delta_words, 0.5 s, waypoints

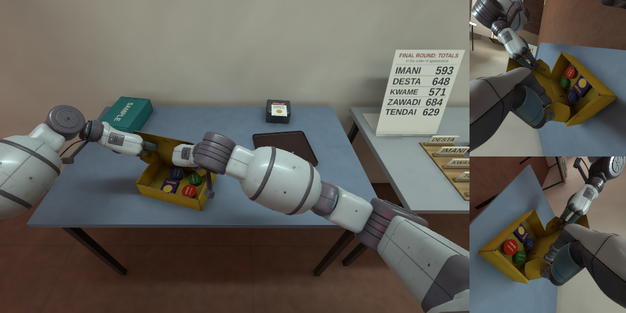R -126 574 512, 17 80 58, -96 0 27, 0, tips 23 37 152, 30 55 152, 7 54 150. L -317 573 564, 15 80 59, -97 0 25, 3, tips 22 -39 152, 29 -57 153, 6 -69 150. Base. Head -10 47. Camera 751, 0 73 68, 100 0 0

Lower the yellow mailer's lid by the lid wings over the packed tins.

R left 6 down 19 near 14 tipaway 8 ccw 1 tipright 3t501527491i498485492m500499500 L left 2 down 20 near 14 tipaway 8 cw 1 tipright 3 close 3t503473490i500516492m500500500 B500500500
